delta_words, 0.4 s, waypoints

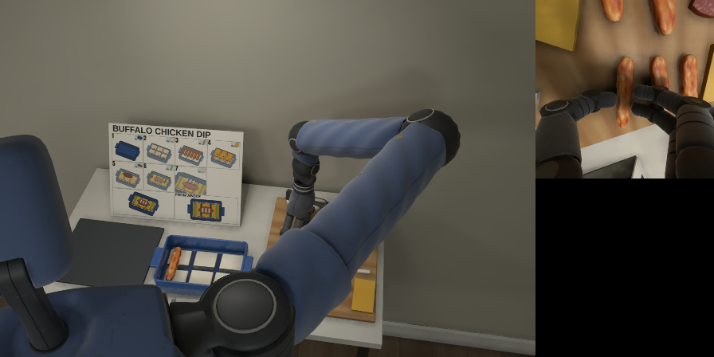R 70 1311 1099, -7 99 -13, -48 -14 -87, 21, tips 0 -23 159, 15 21 160, -15 22 160. Camera 1332, -1 70 72, 100 2 0

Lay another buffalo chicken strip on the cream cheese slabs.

R down 1 tipaway 0 close 16t500507495i500494497m500493497
